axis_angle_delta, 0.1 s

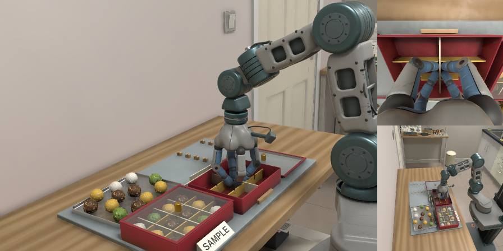R 438 -167 44, 1 2 -100, 70 71 2, 15, tips 0 -17 156, 17 0 156, 0 17 156, -17 0 156. Base. Camera -87 697 520, 59 -75 -30, -80 -60 -5

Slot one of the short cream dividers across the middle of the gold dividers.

position: -0.1 0.0 2.1; rotation: 0.08 -0.97 -0.22 0.1; gripper: 1.8; thumb: 0.0 -0.2 0.1; index: 0.2 0.0 0.1; middle: 0.0 0.1 0.0; ring: -0.1 0.0 0.1
